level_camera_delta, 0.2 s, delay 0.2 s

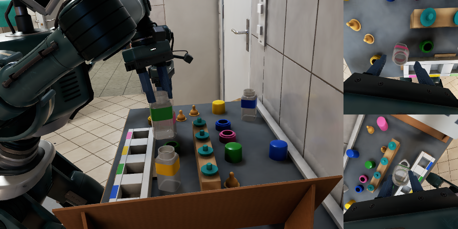R -50 248 709, 18 96 -19, -73 0 -69, 41. L -48 361 978, 1 100 -1, -25 0 -97, 75. Base. Camera 509, -3 39 92, 100 8 0

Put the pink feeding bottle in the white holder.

R422546507500514501499 L500500500 B500500500
